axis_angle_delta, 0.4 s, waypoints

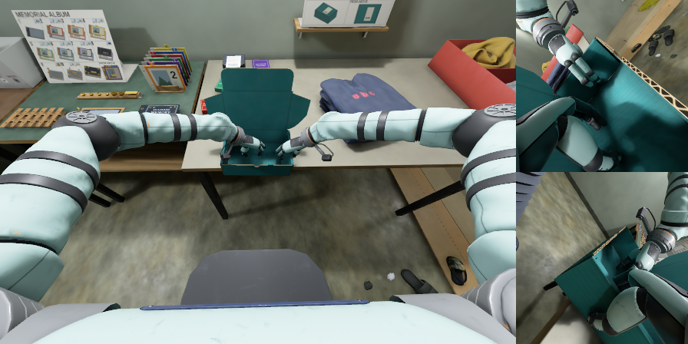R 514 -126 827, 18 -1 -98, 3 100 0, 20, tips 13 28 103, 17 61 105, 4 60 104. L 540 8 815, 14 1 -99, -18 98 -1, 41, tips 12 -14 104, 17 -65 105, 3 -69 105. Base. Head -1 52. Camera 126 -4 1360, 52 -1 -85, -2 -100 0

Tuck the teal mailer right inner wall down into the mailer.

right position: 0.1 -0.2 0.2; rotation: 0.68 0.67 0.30 0.1; gripper: 0.2; thumb: 0.3 2.7 -1.2; index: 0.0 -1.1 -0.3; middle: 0.0 -0.7 -0.2
left position: -0.1 0.2 -1.0; rotation: 0.93 0.31 -0.19 0.8; gripper: 4.6; thumb: 0.1 0.4 0.1; index: 0.1 -0.3 0.0; middle: 0.0 0.0 0.0
base: 0.0 0.0 0.0
